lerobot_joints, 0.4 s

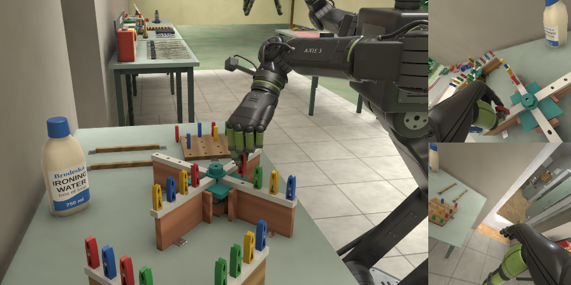R joints 103 81 -50 114 -86 107 -148, 352 -382 384, 0 0 -100, 100 0 0, 96, tips 15 -12 123, 21 106 124, 4 106 125, -13 107 122, -28 104 102. L joints 103 63 -105 118 58 -96 109, 461 349 142, 1 0 -100, -56 -83 0, 0, tips 15 -37 124, 16 -57 125, 7 -45 63, -10 -43 56, -22 -41 51. Torso joints 426. Base. Camera 506 1062 464, 1 -93 -38, -100 -2 0
{"right_j1.pos": 103.1, "right_j2.pos": 80.8, "right_j3.pos": -49.7, "right_j4.pos": 113.8, "right_j5.pos": -86.4, "right_j6.pos": 106.9, "right_j7.pos": -147.7, "right_grip.pos": 100, "right_thumb_x.pos": 14.9, "right_thumb_y.pos": -12.1, "right_thumb_z.pos": 123.1, "right_index_x.pos": 21.1, "right_index_y.pos": 105.7, "right_index_z.pos": 124.2, "right_middle_x.pos": 3.9, "right_middle_y.pos": 106.3, "right_middle_z.pos": 125.3, "right_ring_x.pos": -12.5, "right_ring_y.pos": 106.7, "right_ring_z.pos": 121.6, "right_little_x.pos": -28.2, "right_little_y.pos": 104.4, "right_little_z.pos": 102.2, "left_j1.pos": 102.5, "left_j2.pos": 63.2, "left_j3.pos": -104.7, "left_j4.pos": 117.7, "left_j5.pos": 58.0, "left_j6.pos": -96.5, "left_j7.pos": 109.5, "left_grip.pos": 0, "left_thumb_x.pos": 15.2, "left_thumb_y.pos": -37.0, "left_thumb_z.pos": 123.6, "left_index_x.pos": 16.0, "left_index_y.pos": -57.2, "left_index_z.pos": 124.9, "left_middle_x.pos": 6.8, "left_middle_y.pos": -45.1, "left_middle_z.pos": 62.7, "left_ring_x.pos": -10.0, "left_ring_y.pos": -43.2, "left_ring_z.pos": 55.8, "left_little_x.pos": -21.8, "left_little_y.pos": -41.3, "left_little_z.pos": 51.0, "t1.pos": 426.2, "forward.pos": 0.0, "left.pos": 0.0, "turn_left.pos": 0.0}

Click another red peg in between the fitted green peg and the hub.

{"right_j1.pos": 103.1, "right_j2.pos": 80.7, "right_j3.pos": -49.7, "right_j4.pos": 113.8, "right_j5.pos": -86.5, "right_j6.pos": 106.9, "right_j7.pos": -147.7, "right_grip.pos": 100, "right_thumb_x.pos": 14.9, "right_thumb_y.pos": -12.0, "right_thumb_z.pos": 123.1, "right_index_x.pos": 21.1, "right_index_y.pos": 105.6, "right_index_z.pos": 124.3, "right_middle_x.pos": 3.9, "right_middle_y.pos": 106.3, "right_middle_z.pos": 125.3, "right_ring_x.pos": -12.6, "right_ring_y.pos": 106.7, "right_ring_z.pos": 121.6, "right_little_x.pos": -28.2, "right_little_y.pos": 104.3, "right_little_z.pos": 102.2, "left_j1.pos": 102.2, "left_j2.pos": 63.8, "left_j3.pos": -104.9, "left_j4.pos": 117.8, "left_j5.pos": 57.4, "left_j6.pos": -96.2, "left_j7.pos": 109.2, "left_grip.pos": 0, "left_thumb_x.pos": 17.0, "left_thumb_y.pos": -53.0, "left_thumb_z.pos": 117.1, "left_index_x.pos": 18.8, "left_index_y.pos": -40.8, "left_index_z.pos": 118.2, "left_middle_x.pos": 6.7, "left_middle_y.pos": -45.1, "left_middle_z.pos": 62.6, "left_ring_x.pos": -10.1, "left_ring_y.pos": -43.5, "left_ring_z.pos": 55.6, "left_little_x.pos": -21.4, "left_little_y.pos": -41.3, "left_little_z.pos": 51.0, "t1.pos": 426.1, "forward.pos": 0.1, "left.pos": 0.0, "turn_left.pos": 0.0}
